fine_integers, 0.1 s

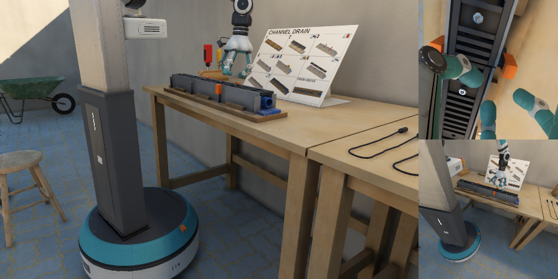R 255 -422 967, -11 2 -99, 63 -77 -9, 38, tips 0 -22 133, 113 -36 129, 22 30 141, -13 17 133, -112 -37 130. Base. Camera -572 -1151 1100, 64 69 -34, 73 -69 -1
25495,-42224,96734,-28988,-10458,1569,3779,0,-2192,13297,11289,-3626,12892,2211,3013,14127,-1256,1733,13266,-11237,-3677,12958,0,0,0

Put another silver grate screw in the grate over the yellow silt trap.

26496,-41292,96656,-28451,-11228,1886,3809,0,-2183,13295,11220,-3619,12964,2206,3050,14167,-1273,1792,13271,-11248,-3611,12969,-10,-7,0
